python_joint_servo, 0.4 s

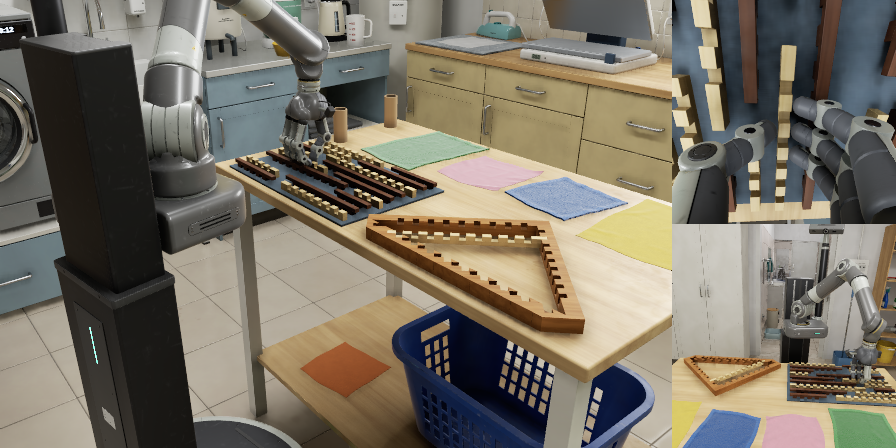R joints -47 42 -37 96 13 66 168, 585 200 38, -7 1 -100, -99 15 7, 15, tips 0 -20 176, 30 18 178, 0 18 178, -30 18 178. Torso joints 754. Base. Camera -572 -1050 612, 65 64 -42, 70 -72 -2
arm.servo_j([-0.814, 0.731, -0.644, 1.676, 0.227, 1.154, 2.936])
arm.gripper.move(0.015)
arm.move_thumb(0.000, -0.020, 0.176)
arm.move_index(0.030, 0.018, 0.178)
arm.move_middle(0.000, 0.018, 0.178)
arm.move_ring(-0.030, 0.018, 0.178)
torso.move(0.754)
base.move(0.000, 0.000, 0.000)

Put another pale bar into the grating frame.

arm.servo_j([-0.825, 0.738, -0.659, 1.680, 0.244, 1.152, 2.926])
arm.gripper.move(0.000)
arm.move_thumb(0.000, -0.014, 0.175)
arm.move_index(0.030, 0.014, 0.178)
arm.move_middle(0.000, 0.013, 0.178)
arm.move_ring(-0.030, 0.012, 0.178)
